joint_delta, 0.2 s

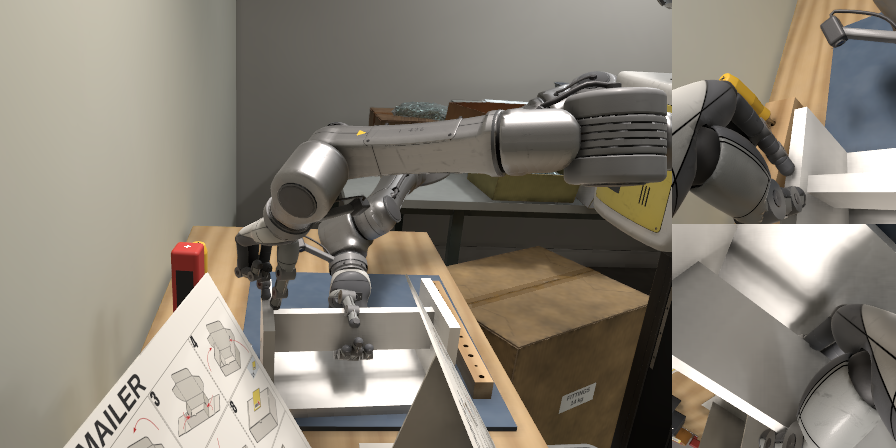R joints 68 17 -69 73 106 -36 135, 663 235 108, -2 99 10, 1 10 -99, 21, tips 14 20 132, 23 63 131, 6 52 130, -11 62 130. L joints 89 51 -92 70 126 -45 -37, 784 206 171, 1 0 -100, -50 87 -1, 4, tips 16 -35 134, 17 -64 135, 7 -47 80, -11 -44 71. Torso joints 683. Base. Camera 805 1023 590, -13 -93 -35, -99 12 6

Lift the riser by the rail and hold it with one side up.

R482491512481511494468485t506549483i499491497m500497499r500501500 L484488501483497498490501t500500500i500498501m500499500r500500500 T498 B500500500
